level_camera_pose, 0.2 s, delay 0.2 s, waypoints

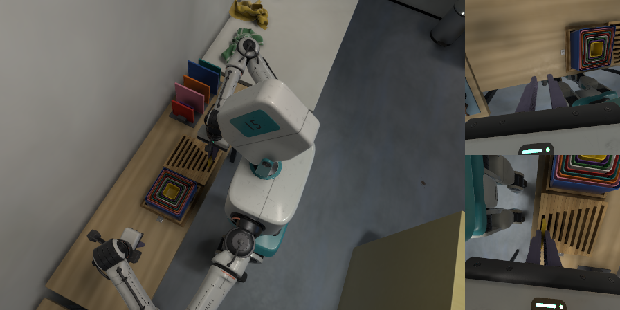R 33 1186 556, -2 100 -7, -90 1 43, 7. L -206 1084 155, 8 98 19, 38 -21 90, 24. Base. Camera 2172, 9 90 43, 99 -10 0
R508796389498600493410501543007 L448771289508598519538479590024 B500500500

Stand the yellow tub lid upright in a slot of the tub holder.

R508803388498600492409501542000 L448771289508598520538479590024
